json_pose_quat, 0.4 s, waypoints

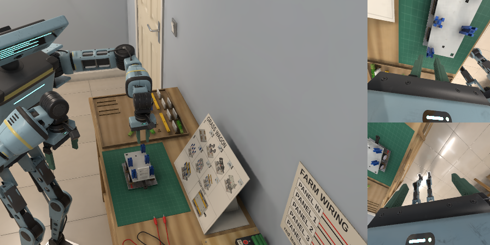R 459 -196 330, 0 0 -100, 0 -100 0, 110. L 527 222 129, 0 0 -100, -73 -69 0, 28. Base. Camera 1216 -944 1220, -32 74 -59, 91 42 5
{"right": {"position": [0.459, -0.196, 0.330], "rotation": [0.001, -1.000, 0.001, -0.001], "gripper": 0.110}, "left": {"position": [0.527, 0.222, 0.129], "rotation": [0.001, -0.918, 0.396, 0.000], "gripper": 0.028}, "base": [0.000, 0.000, 0.000]}

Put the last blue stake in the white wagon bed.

{"right": {"position": [0.458, -0.196, 0.330]}, "left": {"position": [0.496, 0.292, 0.164], "rotation": [0.001, -0.916, 0.401, -0.001], "gripper": 0.032}}
